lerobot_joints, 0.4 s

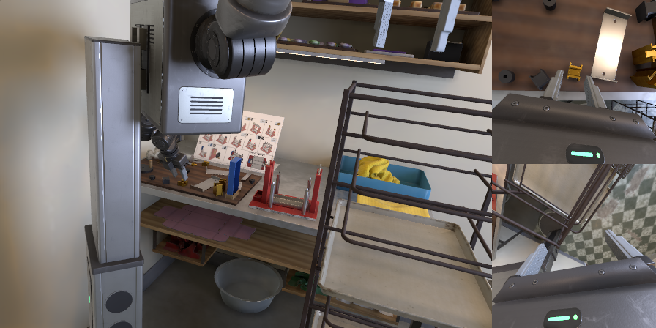R joints 9 139 20 125 -76 55 138, 300 -414 1450, 0 0 -100, 0 -100 0, 110. L joints 14 70 -111 122 61 -58 -99, 206 471 882, 41 29 -87, 56 -83 0, 41. Torso joints 928. Base. Camera -226 -862 1423, 46 83 -32, 89 -45 10
{"right_j1.pos": 8.5, "right_j2.pos": 139.5, "right_j3.pos": 20.5, "right_j4.pos": 125.4, "right_j5.pos": -75.9, "right_j6.pos": 55.5, "right_j7.pos": 138.5, "right_grip.pos": 100, "left_j1.pos": 14.1, "left_j2.pos": 70.3, "left_j3.pos": -111.2, "left_j4.pos": 122.2, "left_j5.pos": 61.1, "left_j6.pos": -58.3, "left_j7.pos": -99.3, "left_grip.pos": 37, "t1.pos": 928.3, "forward.pos": 0.0, "left.pos": 0.0, "turn_left.pos": 0.0}

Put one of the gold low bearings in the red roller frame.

{"right_j1.pos": 8.6, "right_j2.pos": 139.4, "right_j3.pos": 20.5, "right_j4.pos": 125.4, "right_j5.pos": -75.9, "right_j6.pos": 55.5, "right_j7.pos": 138.5, "right_grip.pos": 100, "left_j1.pos": 14.3, "left_j2.pos": 67.6, "left_j3.pos": -110.7, "left_j4.pos": 116.3, "left_j5.pos": 55.6, "left_j6.pos": -57.5, "left_j7.pos": -92.7, "left_grip.pos": 37, "t1.pos": 928.3, "forward.pos": 0.0, "left.pos": 0.0, "turn_left.pos": 0.0}
